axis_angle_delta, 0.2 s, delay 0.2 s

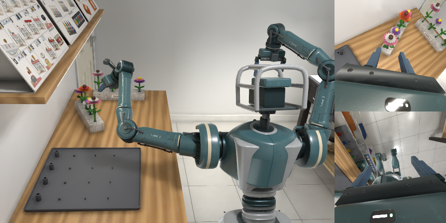R 395 -132 397, 0 0 -100, 0 -100 0, 110. L 477 649 284, 52 51 -69, 70 -71 0, 49. Base. Camera -1011 464 899, 89 -8 -45, -7 -100 4

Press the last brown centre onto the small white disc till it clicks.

right position: 0.0 0.0 0.0
left position: -0.7 -0.8 0.9; rotation: -0.82 0.55 -0.16 0.3
base: 0.0 0.0 0.0
